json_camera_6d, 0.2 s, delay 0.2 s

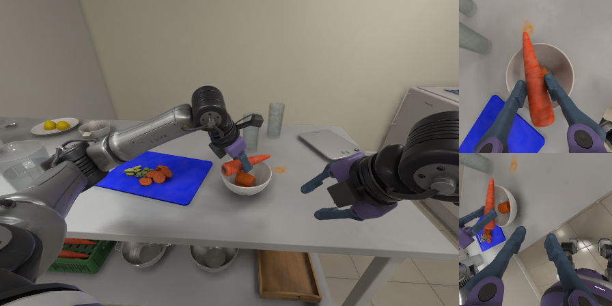R 169 90 385, -24 42 88, 39 87 -31, 36. L 35 26 561, 36 55 75, 55 53 -65, 31. Camera 1330, 0 -84 -54
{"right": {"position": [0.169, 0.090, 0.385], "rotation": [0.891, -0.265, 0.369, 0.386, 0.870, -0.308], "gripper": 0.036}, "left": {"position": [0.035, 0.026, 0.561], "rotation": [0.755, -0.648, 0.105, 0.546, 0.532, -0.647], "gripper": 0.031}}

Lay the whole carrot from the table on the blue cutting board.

{"right": {"position": [0.168, 0.090, 0.385], "rotation": [0.891, -0.265, 0.369, 0.386, 0.869, -0.308], "gripper": 0.036}, "left": {"position": [-0.040, 0.018, 0.574], "rotation": [0.601, -0.750, 0.275, 0.760, 0.430, -0.487], "gripper": 0.026}}
